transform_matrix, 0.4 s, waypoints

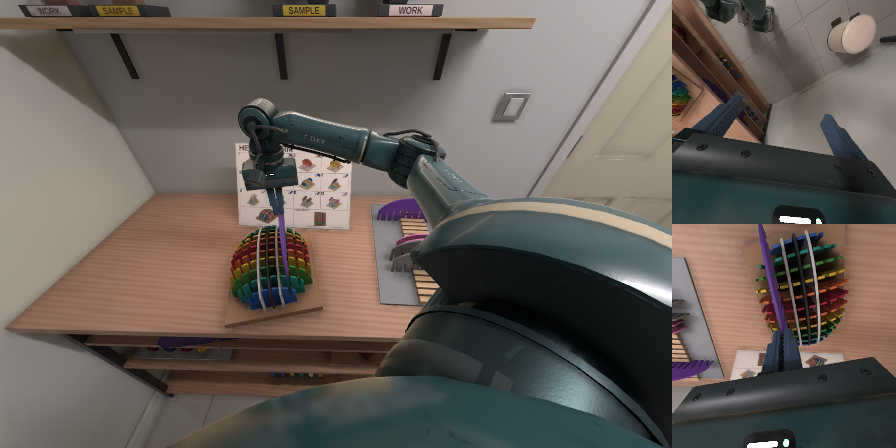R 512 -282 244, 0 -1 -100, 54 84 -1, 3. L 271 330 458, 1 0 -100, 0 100 0, 110. Base. Head -45 41. Camera 89 -60 586, 54 -54 -65, -71 -71 0
right matrix: -0.839 0.544 -0.001 0.512 0.544 0.839 -0.006 -0.282 -0.002 -0.005 -1.000 0.244; gripper: 0.003
left matrix: -1.000 -0.001 0.007 0.271 -0.001 1.000 0.002 0.330 -0.007 0.002 -1.000 0.458; gripper: 0.110
base: 0.000 0.000 0.000
head: -0.784 0.707

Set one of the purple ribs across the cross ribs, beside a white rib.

right matrix: -0.839 0.544 0.004 0.510 0.544 0.839 -0.012 -0.282 -0.010 -0.008 -1.000 0.200; gripper: 0.000
